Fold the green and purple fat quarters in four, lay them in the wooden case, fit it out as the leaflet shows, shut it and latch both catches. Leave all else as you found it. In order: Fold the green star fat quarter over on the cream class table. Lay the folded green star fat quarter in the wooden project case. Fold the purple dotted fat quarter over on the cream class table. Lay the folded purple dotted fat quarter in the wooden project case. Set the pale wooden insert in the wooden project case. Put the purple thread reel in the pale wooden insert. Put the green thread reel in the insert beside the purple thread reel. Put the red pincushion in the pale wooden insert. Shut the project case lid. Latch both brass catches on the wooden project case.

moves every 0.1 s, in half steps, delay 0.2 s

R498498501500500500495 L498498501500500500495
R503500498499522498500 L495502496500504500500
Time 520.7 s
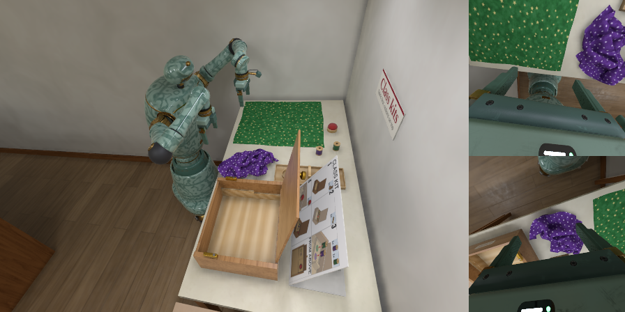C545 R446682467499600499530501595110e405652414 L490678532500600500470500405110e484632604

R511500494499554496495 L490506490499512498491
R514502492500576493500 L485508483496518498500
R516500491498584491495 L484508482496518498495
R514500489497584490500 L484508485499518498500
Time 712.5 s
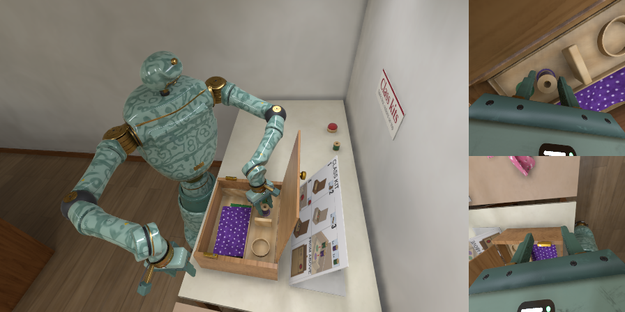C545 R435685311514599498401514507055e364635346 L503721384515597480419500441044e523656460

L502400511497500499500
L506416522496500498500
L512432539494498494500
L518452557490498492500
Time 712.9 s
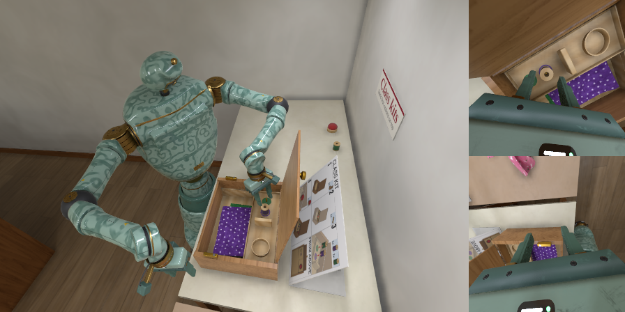C545 R435685311514599498401514507055e364635346 L504702386515596478419500441044e527645463

L525472576487498489500
L534490590484496489500
L542504596484496489500
L551514595489498490500
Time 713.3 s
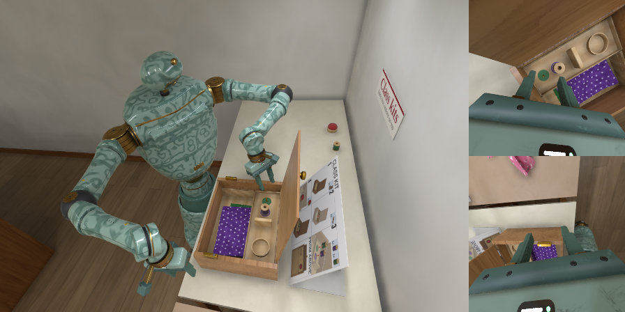C545 R435685311514599498401514507055e364635346 L508695398522593471420500440044e532641474

L561518589493498493500
L572520583
L580522578
L585524575
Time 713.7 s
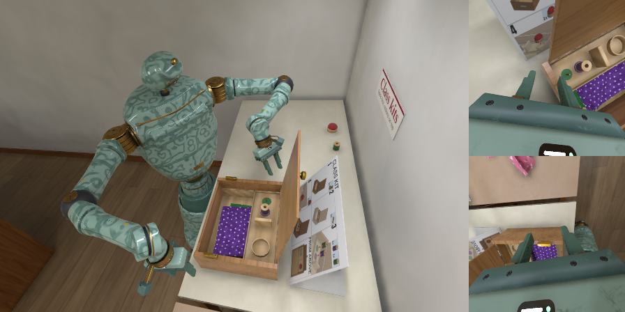C545 R435685311514599498401514507055e364635346 L522698420528589464421500439044e537645505

L588524571501500502500
L590524571503500501500
L589522570504500502500
L590524571
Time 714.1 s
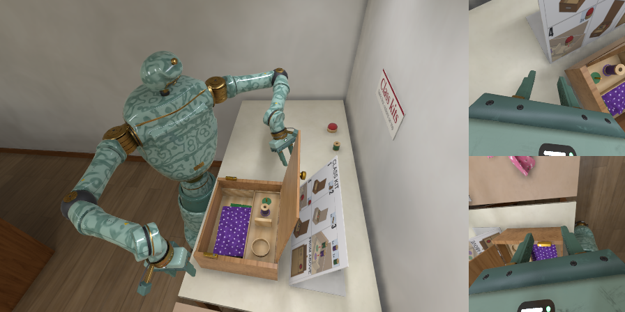C545 R435685311514599498401514507055e364635346 L540704435527590465421500439044e533646525

L589524572503500501500
L589524572503500501500
L589522570503500501500
L588522571503500501500
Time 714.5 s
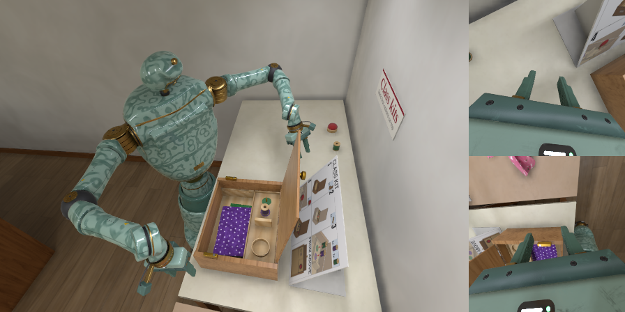C545 R435685311514599498401514507055e364635346 L557708448526591467421500439044e529645535

L588522571503502501500
L588524571
L588524571
L586522572499498498504
